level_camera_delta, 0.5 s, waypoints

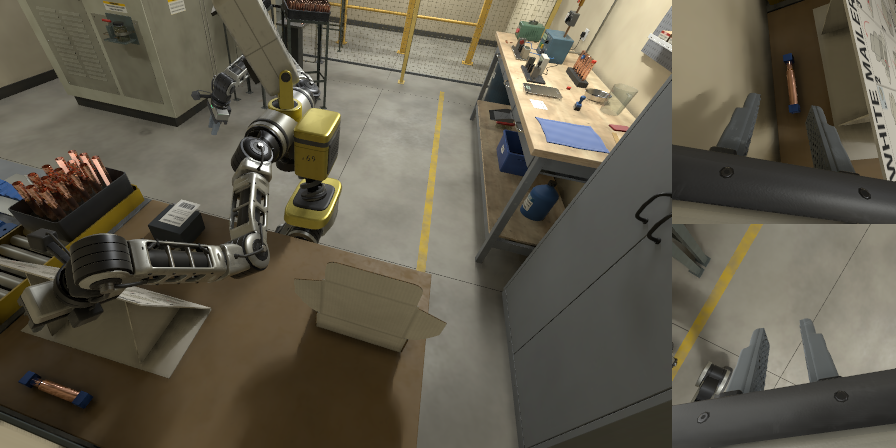R -452 650 1172, -41 91 11, -44 -30 84, 30. L -426 505 262, -67 74 0, 50 44 75, 44. Base. Camera 1630, 5 70 71, 100 -7 0

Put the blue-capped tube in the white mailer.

R500500500500501500500 L550531438519459470500 B499500500
